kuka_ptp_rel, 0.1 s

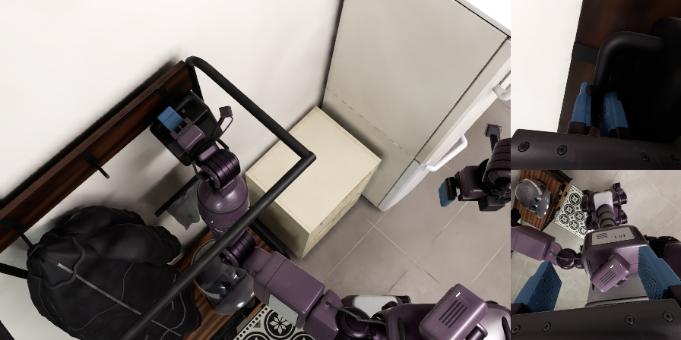R joints 161 37 -100 62 -20 115 -115, 315 45 1093, 0 0 -100, 0 -100 0, 94. L joints 60 64 20 90 7 -78 -71, 526 670 1037, 71 70 6, 12 -4 -99, 13. Torso joints 379. Camera 44 439 1983, 35 3 -94, 0 -100 -3

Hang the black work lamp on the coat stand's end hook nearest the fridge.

R: PTP_REL {A1 -0.02, A2 -0.04, A3 0.00, A4 -0.05, A5 -0.01, A6 0.01, A7 -0.02}
L: GRIP(26.5)
